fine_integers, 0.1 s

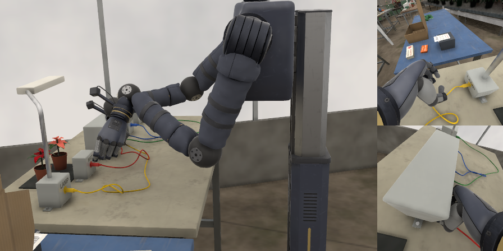R 616 -250 29, 32 9 -94, -12 -98 -14, 0, tips 13 37 105, 19 57 107, 7 45 63, -10 43 56, -22 41 51. L 513 152 137, 43 5 -90, 13 -99 1, 13, tips 17 -28 106, 17 -67 108, 7 -44 74, -10 -40 66, -21 -40 59. Base. Camera 40 1329 571, 15 -95 -27, -99 -15 -4
61569,-25007,2906,-29798,2133,-4748,0,1348,3652,10461,1854,5671,10738,670,4480,6256,-994,4260,5605,-2156,4134,5124,51282,15213,13660,-30316,-2055,-6930,1259,1701,-2763,10616,1727,-6675,10793,665,-4368,7440,-954,-3991,6608,-2102,-3953,5919,0,0,0

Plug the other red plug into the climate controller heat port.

62440,-24982,3056,-29548,2012,-6337,0,2157,5993,8788,2476,3129,8818,668,4482,6245,-1003,4271,5559,-2192,4113,5169,51655,15177,13432,-30327,-2051,-6845,1236,1698,-2776,10600,1721,-6737,10776,665,-4375,7411,-955,-3991,6614,-2169,-3950,5867,21,0,2
